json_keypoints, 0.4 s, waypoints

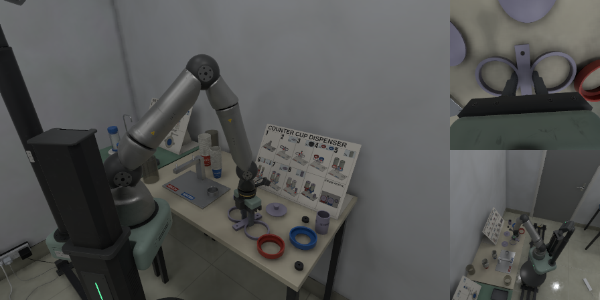R 212 -359 15, 0 0 -100, -72 -70 0, 32. Base. Camera -568 -453 700, 88 19 -44, 19 -98 -5
{"arm": {"points": [212.3, -359.3, 134.7, 230.9, -341.1, 14.7, 193.5, -377.6, 14.7]}, "base": [0.0, 0.0, 0.000]}

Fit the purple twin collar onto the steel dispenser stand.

{"arm": {"points": [227.1, -337.3, 181.8, 234.0, -330.3, 61.8, 220.0, -344.6, 61.8]}, "base": [0.0, -0.1, 0.000]}
